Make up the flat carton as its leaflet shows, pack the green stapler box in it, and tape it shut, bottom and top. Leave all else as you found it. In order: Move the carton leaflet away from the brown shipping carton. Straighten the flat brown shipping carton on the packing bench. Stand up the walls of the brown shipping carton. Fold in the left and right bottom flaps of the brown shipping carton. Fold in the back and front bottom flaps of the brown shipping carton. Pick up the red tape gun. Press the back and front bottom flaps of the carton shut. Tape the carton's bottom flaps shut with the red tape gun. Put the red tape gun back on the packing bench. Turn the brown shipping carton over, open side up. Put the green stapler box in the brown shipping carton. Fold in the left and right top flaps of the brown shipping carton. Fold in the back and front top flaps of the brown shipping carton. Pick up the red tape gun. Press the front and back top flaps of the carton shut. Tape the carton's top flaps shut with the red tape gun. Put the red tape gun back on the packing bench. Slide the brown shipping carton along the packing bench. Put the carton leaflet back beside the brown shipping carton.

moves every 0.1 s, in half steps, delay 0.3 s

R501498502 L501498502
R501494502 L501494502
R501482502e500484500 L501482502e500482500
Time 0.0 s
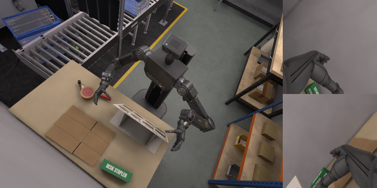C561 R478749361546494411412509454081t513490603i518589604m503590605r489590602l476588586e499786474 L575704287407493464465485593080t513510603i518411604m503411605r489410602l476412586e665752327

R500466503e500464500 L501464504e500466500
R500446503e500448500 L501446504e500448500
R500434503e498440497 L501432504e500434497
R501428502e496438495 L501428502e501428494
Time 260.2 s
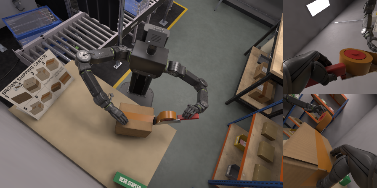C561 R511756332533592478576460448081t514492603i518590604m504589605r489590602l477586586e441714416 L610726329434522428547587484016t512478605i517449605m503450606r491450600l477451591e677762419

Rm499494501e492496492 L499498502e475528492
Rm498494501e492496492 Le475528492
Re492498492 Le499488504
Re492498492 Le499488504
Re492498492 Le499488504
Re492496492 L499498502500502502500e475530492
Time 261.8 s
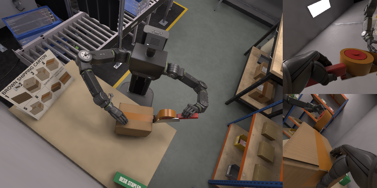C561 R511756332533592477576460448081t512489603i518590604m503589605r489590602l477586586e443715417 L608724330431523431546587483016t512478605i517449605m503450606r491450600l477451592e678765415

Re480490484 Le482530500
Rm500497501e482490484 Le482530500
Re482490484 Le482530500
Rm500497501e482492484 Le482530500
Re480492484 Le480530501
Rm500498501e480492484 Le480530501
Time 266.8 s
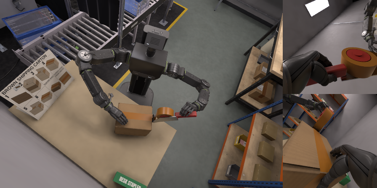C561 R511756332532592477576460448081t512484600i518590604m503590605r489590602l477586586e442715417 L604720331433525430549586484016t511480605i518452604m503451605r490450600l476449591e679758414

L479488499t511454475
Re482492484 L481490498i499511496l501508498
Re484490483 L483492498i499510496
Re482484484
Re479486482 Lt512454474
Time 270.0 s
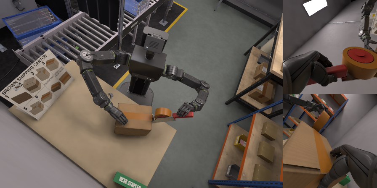C561 R511756332533592477576460448081t512483599i518590604m503589605r489590602l477586586e444716418 L601725331434527430550585485017t511481605i518453604m503451605r490450600l477448592e680762413

Re469482474
Re469480474
Re469480474
Re469480474
Le488518495
Le488518495
Re467482475 L491500498495506514500
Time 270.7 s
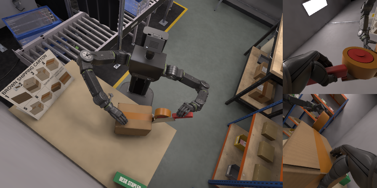C561 R511756332532592477576460448081t512483599i518590604m503590605r489590602l477586586e444716418 L601725331434527430551585485016t512481605i518453604m503451605r490450600l477449592e680762413

Re467482475 L494498499494506510500
Re467482475 L495494503492504502500
Re467482475 L498488509489500490500
Rt502502502e470482476 L501480514489496478500
Re473486480 L503470520488492468500t513453473i499510496l499507498
Rm500499501e477488483 L501460520490490459500i499513495r500508496e487478491
R497496503500500500500e481490488 L498446517492494457500t508457476i498517493m501507497e469508458
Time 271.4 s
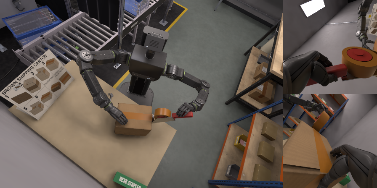C561 R511756332532592478576461448081t512483599i518590604m503590605r489590602l477586586e443715417 L601724332436529429557580481016t514480605i518451605m503450606r490450600l477450592e680757414

R489488505500498500500e482492494 L504436507495494460500t504460477i498521491m501508496r501508496l500505498e401460516
R474472504500496500500t501502500e482490502 L525432500498496467500t501462479i499524490r501508496l501503499e423436521
R461454507500494500500t500503502e480486511 L549430499500498475500t498464479i502525489m501509495l502502499e434436524
R451440510500492500500t499504502m500501499e481484517 L572434499t497464479m501509495l500497502e436454526
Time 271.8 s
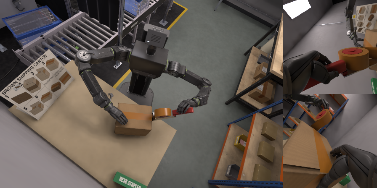C561 R510756332533592478576461449081t513484600i518590604m503589606r489590602l477586586e441714416 L601718334447538425575564480013t523473603i515446606m503449606r490452599l476455591e679751414

R447434511500492500500t499504502e483482516 L584442498t495464479r501506497e438470525
R453442509500492500500e487484513 L576454498e441480520
R465456506500494500500 L557466499t494464479i503525489l500499500e446484515
R477474506e497494505 L535478500t493464479r500505497e449488512
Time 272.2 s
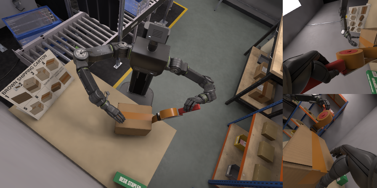C561 R504748333533592479578461452081t513488602i518590604m503589605r489590602l477586586e438711418 L611708334452544424581555481011t524472603i513446606m503450605r490455598l477454592e678743414

Re500500502 Le454492507
Lt492463478i500524489r500506497l500501500e460498503
Li499523490m500510495l501502499e465500500
R499496502 Le467500498
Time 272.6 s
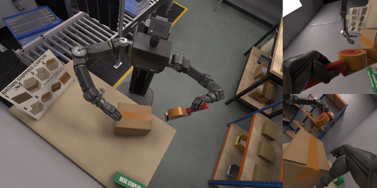C561 R499742334534592480579461454081t513489603i518590604m503590605r489590602l477586586e437709420 L619704334452544424581555481014t521475604i518447606m503449606r490452599l477452592e676741416

Lt495461478l502501499e467500498
Le467500498
Le467500498
Re503500497 Lt494461478i503523490e467502498
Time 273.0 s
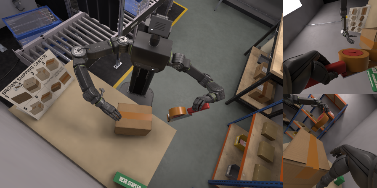C561 R499742334534592480579461454081t513489603i518590604m503590605r489590602l477586586e437709420 L619704333452544424581555481014t518475604i514447605m502449606r490451599l476452591e676741416

Le467502498
Le470504495
Le472504494
Lt497458476i502519491e474504494
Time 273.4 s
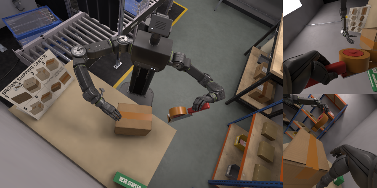C561 R499742334534592480579461454081t513489603i518590604m503590605r489590602l477586586e437709420 L619704334452544424581555481015t516476604i515448605m502449605r490451599l477451591e675741417

Le474504494
hold
hold
R497498503 L483486506506498499500e517464504
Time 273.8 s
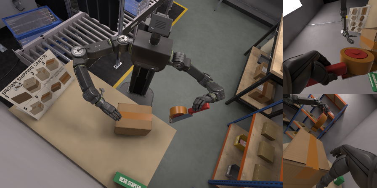C561 R499742334534592480579461454081t513489603i518590604m503590605r489590602l477586586e437709420 L619704333452544424581555481015t514478605i515449605m502450605r490450600l476450592e675741417

R493500504501498498500 L462478511514494499500e529434510
R489500505503496497500 L429462519526486498500e539388507
R483500506503494495500 L395450527536482497500e537356491
R481498507505494495500 L366444532543478500500e522338464
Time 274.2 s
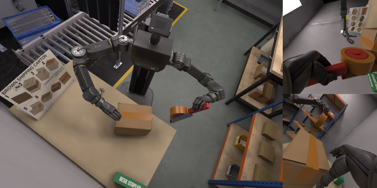C561 R499742334534592480579461454081t513489603i518590604m503590605r489590602l477586586e437710420 L617703334454547425582554483016t513478605i515450605m502450605r490450600l476450592e677736417

R479498507505494495500 L344448535548478501500e501338434
R479496505505496495500 L332458538546478503500e477342413
R481498505505496495500 L331470540544478504500e455342406
R483496506505496497500 L333486542540476505500
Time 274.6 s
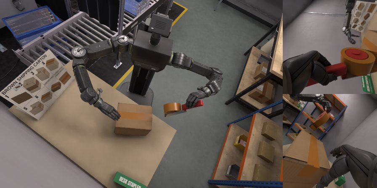C561 R496742334537591484580460455081t513489603i518590604m503590605r489590602l477586586e437711420 L600696337464564433584554506016t513478605i515450605m502450605r490450600l476450592e682713414

R485496506503496497500 L335500542536476506500
R485494506503496497500 L339512541534476506500
R487494505 L339522539531478509500t498457476m501509496r501508497
R489494505504496499500 L342536538529480510500e357390411
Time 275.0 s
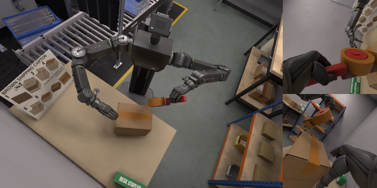C561 R493742335540591487580459456081t513489603i518590604m503590605r489590602l477586586e437711420 L573694343471579446582550529016t513478604i515450605m502450605r490450600l477450592e673688399

R490494502 L345544539527480510500
R493494504502498500500 L349554538525482510500
R495496503501498498500 L353562539521482511500
R495496503 L357568538520482514500e325484429
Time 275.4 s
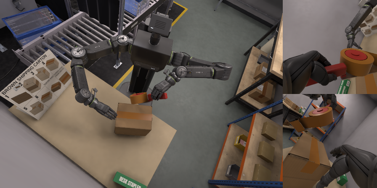C561 R491741335541591490580459457081t513489603i518590604m503590605r489590602l477586586e437711420 L548700349475587457576545546016t512478604i514450605m502450605r490450600l477450592e652668384

R495496503501498498500 L359574538518484514500e323502438
L363580539518484514500e325520447
R497496505502498500500 L368584540516486515500i502519491r500507497l500503499e329540457
R499498504502498500500 L372590539516486515500e335556465
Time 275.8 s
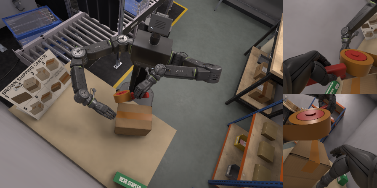C561 R490741335542590491580459457081t513489603i518590604m503590605r489590602l477586586e437711420 L524711355475590465569542559016t512478604i514450605m502450605r490450600l477450592e625663372

R499500504501498498500 L375594538514486517500i500518492e342570476
R499500506501500498500 L380598539514486517500t501456476i495511496e350582484
R499502506501500496500 L384602540513486520500e361608488
R499504506503500495500 L387606542513488520500t506457476i500516493l502504499e377652486
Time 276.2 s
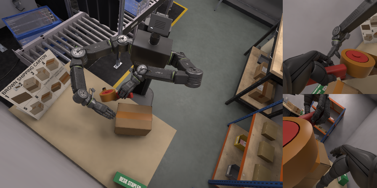C561 R489741336542590492580458457081t513489603i518590604m503590605r489590602l477586586e437711419 L503726361472592472562540568016t509480605i522452604m502450605r490450600l476449592e598670366

R500508508502500493500 L391610543513488521500e395692490
R498510509502498493500e500508502 L397614543513488521500e413720504
R499514513502498491500e499522504 L404618544516486523500e428728527
R497520515503498487500e500536508 L413622550518486524500t506457476i498515493e441730553
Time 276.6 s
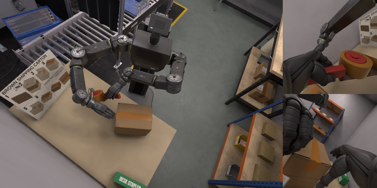C561 R489742336545589493579457457081t513489603i518590604m503590605r489590602l477586586e437712420 L483744368465591477554539575016t508479604i519450605m502450605r490450600l475450592e577690363

R495530522504498483500e501550512 L424624553521486528500e459724578
R490546529504498474500e502566518 L451622561528484530500t507457476l502503499e483712591
R488562536507498468500e506580523 L479616569533482533500e509694599
R485574541507498461500e510592526 L515600570537482534500e538674592
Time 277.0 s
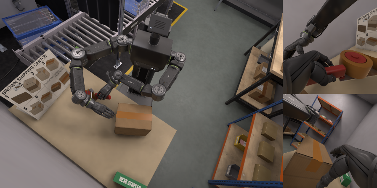C561 R488745338551586495577452457081t513489603i518590604m503590605r489591602l477586586e436717421 L467763375456589484544536582016t508479604i520450605m502450605r490450600l476450591e566726370

R486576543509496461500e516592525 L538584565538484532500e557642577
R488564536507496468500e517576519 L547572548531488526500e560610562
R493544524505498478500e515554511 L538564532523492517500t507457476i496517493e552582553
R497524515 L527560516
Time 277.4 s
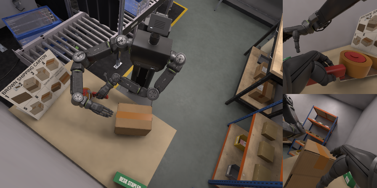C561 R486755344566575499567440456081t513489603i518590604m503590605r489590602l477586586e437730426 L465779387443582496531526591016t509478604i520449605m502450605r490450600l476450591e570754384

L514554507i497519492l502502500
L507542502t505459477i500523490r501507497
L504530501t502468485i502520492m501508496r501505498l501500500
L502516501500500498500t500489497i502506498m501503499r500502499l500500499
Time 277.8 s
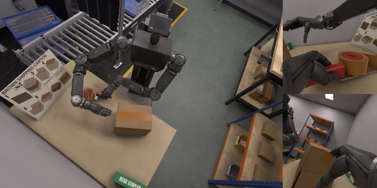C561 R485761347573568501561435455081t513489603i518590604m503590605r489590602l477586586e439736428 L470789391437578503527518595015t513476604i514446606m502449606r490451600l477452591e576765391

Lt499500500i499499500m500499500r499500500
Lt500501499i500498500r500499500l499499500
Lt500501499i500497500m500498500r500498500l499498500
Lt500501499i500497500m500498500r500497500l500497500
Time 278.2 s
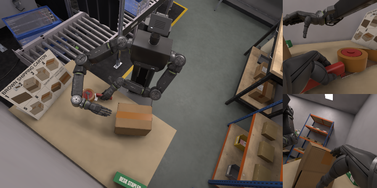C561 R485761347573568501561435455081t513489603i518590604m503590605r489590602l477586586e439737428 L470793391437578502527518595018t513478604i515446605m502448606r490450600l477451591e577766392

Lt500504500i500494500m500494500r500494500l500492501
Lt500508501i501491500m500489500r500488502l499488501
Lt500512501i502487500m501485500r500486502l500484501
Lt500514501i502485500m501484500r500483502l500482500
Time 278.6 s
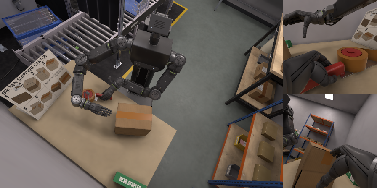C561 R485761347573568501561435455081t513489603i518590604m503590605r489590602l477586586e439737428 L470793391438578503527518595024t513480604i515442605m502445606r490447600l477448591e577766392

Lt500512500i502488500m501487499r500484501
Lr500489500l501493499
Lr500496500l501497499
Lt500501500m500499500l501497499
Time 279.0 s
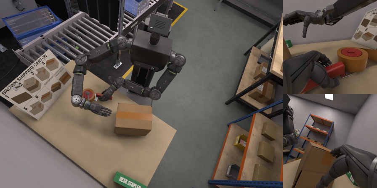C561 R485761347573568501561435455081t513489603i518590604m503590605r489590602l477586586e439736428 L470793391438578503527518595055t513494605i517426606m503427606r490427603l476427592e577766392

Ll500499500
Ll500499500
Ll500499500
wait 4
R504498501
hold
hold
R504496501 L502488500t500506500i500494500m500494500r500494500l500495498
L502474501t500511499i500491500m500488500r500490500l499491496
L502452501t500512498i500491499m500488500r500488500l499491495
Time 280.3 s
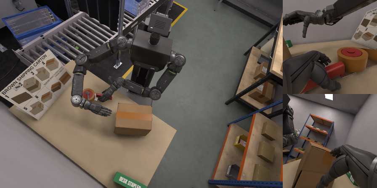C561 R485761347573568501561435455081t513489603i518590604m503590605r489590602l477586586e439737428 L470793391438578503527518595062t513498605i518423606m503424605r490423602l477422591e577766392

L504432501498502500500i500493499e493482481
R503500503 L512410497496508501500e500474465
R503504503 L525396492494516499500t500501500e513466450
R505506503500502500500 L547384481489526498500e534444418
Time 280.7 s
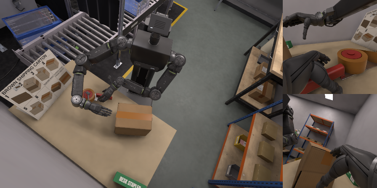C561 R485761347573568501561435455081t513489603i518590604m503590605r489590602l477586586e439736428 L470789391438578503527518595080t512508604i518414605m503412605r489412603l476415587e576765391

R505508503500504500500 L567378472489534496500e555422396
R507510502500506500500e504516507 L585380459489536496500e581412390
R505510503500506500500e506520509 L599384448491534498500e599414400
R505512503500506500500e504518509 L609392439495530497500e615418415
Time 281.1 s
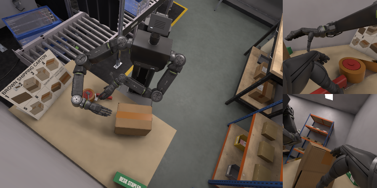C561 R485761347573568501561435455081t513489603i518590604m503590605r489590602l477586586e439737428 L474773389438579505535522591080t512511603i518411604m503411605r489410603l477415587e581758380

R505510503500506500500 L615402431498524499500e630422432
R505510503 L622412427501520498500
R505510503500506500500e504514507 L626420425504516499500
R505510505e506518507 L632430423504512499500e653444488
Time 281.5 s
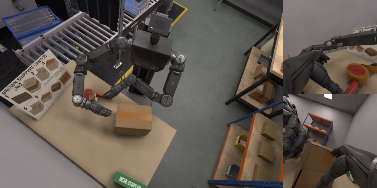C561 R486763348573568499559435453081t513489603i518590604m503590605r489590602l477586586e439739430 L489755381441580512551525582080t512510603i518411604m503411605r489410603l477415587e598745365

R505510505500506500500e506518509 L636438422506510501500
R503510505e506516507 L641448421
R503510503500506500500e506516507 L644458422505506503500
R505510503e506518507 L648466423505504503500
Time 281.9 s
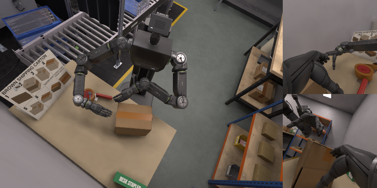C561 R486765348573568497558435451081t513489603i518590604m503590605r489591602l477586586e440741432 L509743369443580518558523578080t512510603i518411604m503411605r489410603l477415587e622735362

R505510503500506500500e506516507 L651474427503504505500
R505510503e506514507 L652486429501504506500
R503510503500506500500 L654498432498506509500
R503512503500506500500 L654516438495510512500
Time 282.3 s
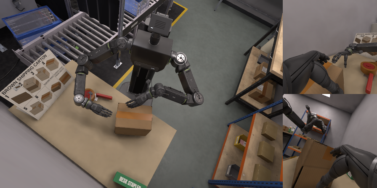C561 R486767348573568495557435449081t513489603i518590604m503590605r489590602l477586586e440744433 L532737357443579522561522577080t512510603i518411604m503411605r489410603l477415587e647727369

R501512504500506500500 L653532443489512515500
R501512504500506500500 L645556451482518519500
R501512504500506500500 L636578459476522522500
R501512504500506500500 L619604472467530526500
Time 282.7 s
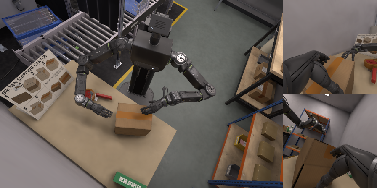C561 R487769348573568492555435448081t513489603i518590604m503590605r489590602l477586586e441745435 L556737347441577525563525573080t512510603i518411604m503411605r489410603l477415587e666721385

R501514504500506500500 L599622483461536528500
R505516503e510518506 L570636493456540529500e482602529
R509518502e515522501 L546638501456542529500e455632517
R516524500500494500500 L517628504464542523500e435636503
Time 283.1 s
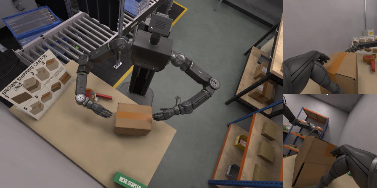C561 R487771348573568490553435446081t513489603i518590604m503590605r489590602l477586586e441746436 L576750341436573524569542559080t512510603i518411604m503411605r489410603l477415587e673726397

R526530498500488500500 L493608506475538516500
R532528494498482500500 L476576502486532510500
R533522492498480500500 L467548498493528504500
R530514495500482500500 L468524497498522500500
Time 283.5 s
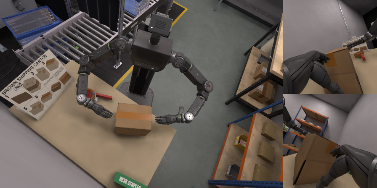C561 R489774348573568490553435446081t513489603i518590604m503590605r489590602l477586586e443750435 L583770341430568523572563531080t512510603i518411604m503411605r489410603l477415587e665745398

R524506496500484500500 L473510498500516498500
R516500498 L484504500500510498500
R510498500500494502500i499499500 L490500500
R508500500500496502500 Lm500498500r500499499
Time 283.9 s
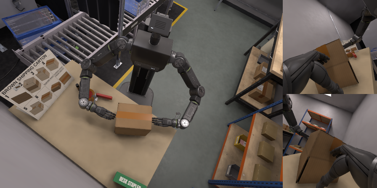C561 R494778347574567498558435452081t513489603i518590604m503590605r489590602l477586586e447752429 L578778341432567531573566517080t512510603i518411604m503411605r489410603l477415587e657752393

Lm500497500r500498499
Lm500496500
Ri502502499 Lr500497499
Li500498499m500495499
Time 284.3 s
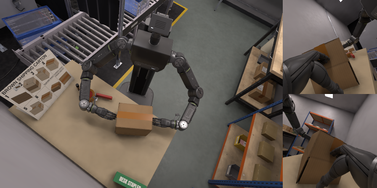C561 R494777347574567500559434454081t513489603i517588604m503590605r489590602l477586586e448752428 L577778340433567532573566515080t512510603i518412604m503413605r490412603l477415587e656752392

Ri502503499
Lm500494499r500496499
L493502504500502498500
Ri501501499 Lm500493499
Ri501499500 Lr500496499
Ri501498501 Li499500500m500492499
Ri501495502 L493500504i499502500r500495499
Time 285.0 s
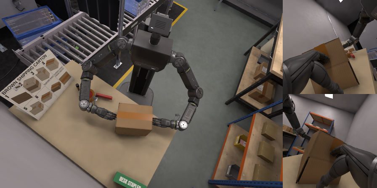C561 R494778347574567500559434454081t513489603i517588604m503590605r489590602l477586586e448752428 L577778340433567532573566515080t512510603i518411604m504413605r490411602l477414587e655752392

Ri501494502 Li499503501
Li500502501m499491499
Ri501496501 Li500498500l500498499
Ri501497501
Rm500502501 Lr500496499
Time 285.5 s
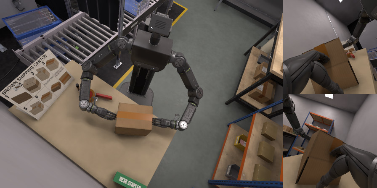C561 R494778347574567500559434454081t513489603i518582606m503589605r489590602l477586586e448752428 L577778340433567532573566515080t512510603i517413604m503412605r490410602l476414587e655752392

Lm500492499
Rm500503501
Ri500506499m501504501 Lm500492498
Ri499509498m501505500
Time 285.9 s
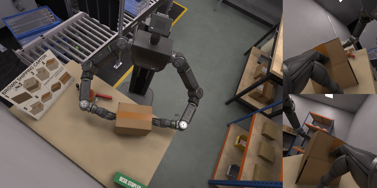C561 R494777347574567500559434454081t513489603i518579607m503587605r489590602l477586586e448752428 L577778340433567532574566515080t512511603i517411604m503411605r489409602l476412586e655752392

R503496505502498501500i499511497 L491494496504502499500m500491498r500497498
R502486508506498499500i499511496m501505499 L487484489508502498500r500497498
R499472515517500494500i500512496 L480470478518500498500
R496458519528500489500i500512496m502505500 L477458473530500497500r500498499
R500450525543502481500i501512496 L476450475547498497500i501500500
R503448528556502474500i501511495m502504500 L477448483561496498500i501499500m500490498r500502501
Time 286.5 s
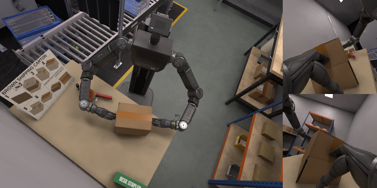C561 R494777347575567501559435453081t513489603i517583606m502589605r489590602l477586586e447751429 L576777339433566534574566516080t512510603i517411604m503412605r489409601l476412586e654752390

R507454527565504470500e482480512 L480454494571494497500i501498499e489486478
R510462526569504469500i501507496 L485462506575494496500m500489498r500502501
R514470523571506469500i501503499e492496516 L491470513577492496500i501497499
R515476521570508467500i501500500e503516522 L492478518577490496500
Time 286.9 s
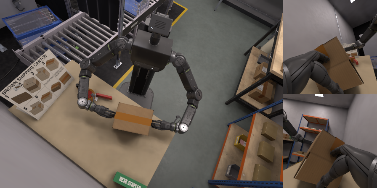C561 R493769351581557514551442437081t513489603i517590603m503589606r489590602l477586586e444748431 L573769335433556549574559534080t512510603i518413605m503411605r489408601l476412586e651750385

R515482519572510466500i501496502m500506499e508526527 L494482520579490495500i500496498r500501500e511512520
R514486517573510468500i501494503e511532530 L493486522579490495500i500497499e505526530
R515490513573512470500i501492503m500509498e516534531 L494490518579488494500i500499500e501536537
R514492509574512472500i501491503m500510498e514532532 L494494516578488492500i500499500e503534536
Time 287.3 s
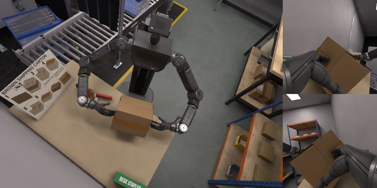C561 R494763355590533527539462416081t513489603i517592602m505587606r489590602l477586586e443749435 L572763336430533564572538558080t512510603i518411604m503410605r489409602l476412586e653749386

R512496507572514473500i500492502m500511498e509522529 L493496512578486492500i500501500m501494499e506522532
R512496505572514473500i500502500m500511498e505516530 L492498510578486492500e509516529
R511496504572514475500i500506499m500511499 L490498509578486490500m501497500
R510496500574512474500i500507499m500510499 L491498504578488490500
